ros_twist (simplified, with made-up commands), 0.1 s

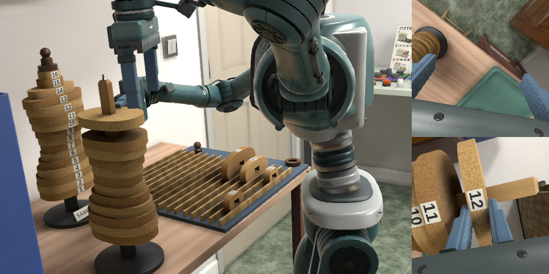R 463 58 363, 6 100 -1, 1 1 100, 21. L 316 327 468, 0 0 -100, 0 100 0, 110. Base. Camera 64 1143 654, 18 -94 -31, -98 -16 -8

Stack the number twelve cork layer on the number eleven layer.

right_twist: {linear: {x: 0.000, y: 0.000, z: -0.003}, angular: {x: -0.03, y: -0.02, z: 0.02}}
right_gripper: {position: 0.033}
left_twist: {linear: {x: 0.000, y: 0.000, z: 0.000}, angular: {x: 0.00, y: 0.00, z: 0.00}}
left_gripper: {position: 0.110}
cmd_vel: {linear: {x: 0.000, y: 0.000}, angular: {z: 0.00}}
